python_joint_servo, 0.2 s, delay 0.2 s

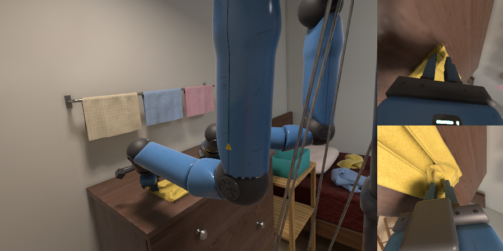R joints -39 -5 104 -39 -84 -20, 456 -90 228, 56 -35 -75, 64 -39 66, 24. L joints 3 -3 102 30 -72 -140, 517 132 222, 46 -45 -77, 55 -54 64, 24. Torso joints 844. Base. Camera -107 534 558, 71 -68 -18, -70 -70 -10
right.servo_j([-0.686, -0.091, 1.812, -0.686, -1.474, -0.349])
right.gripper.move(0.024)
left.servo_j([0.049, -0.058, 1.775, 0.520, -1.248, -2.448])
left.gripper.move(0.024)
torso.move(0.844)
base.move(0.000, 0.000, 0.000)

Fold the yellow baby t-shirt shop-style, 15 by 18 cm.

right.servo_j([-0.740, -0.104, 1.846, -0.697, -1.524, -0.322])
left.servo_j([0.087, -0.087, 1.823, 0.533, -1.283, -2.472])
